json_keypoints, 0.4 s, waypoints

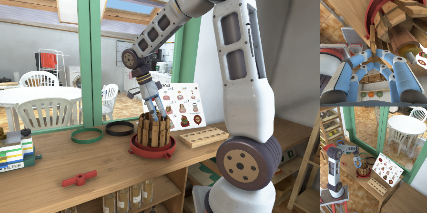R 511 -301 192, -43 -4 -90, 9 -100 1, 3, tips 19 -9 147, 18 10 147, -18 5 146, -18 -6 145. Camera 499 414 437, 2 -96 -28, -100 -4 7
{"arm": {"points": [562.5, -296.0, 300.7, 510.2, -289.6, 192.3, 512.2, -313.0, 192.5], "thumb": [18.7, -9.5, 146.6], "index": [18.4, 9.9, 147.0], "middle": [-18.4, 5.0, 145.6], "ring": [-18.4, -5.7, 145.4]}}

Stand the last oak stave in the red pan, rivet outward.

{"arm": {"points": [563.6, -301.7, 302.1, 512.5, -297.2, 193.2, 514.3, -317.1, 193.3], "thumb": [18.6, 4.3, 140.2], "index": [18.4, -9.2, 137.4], "middle": [-18.4, -10.7, 137.0], "ring": [-18.4, 9.9, 136.9]}}
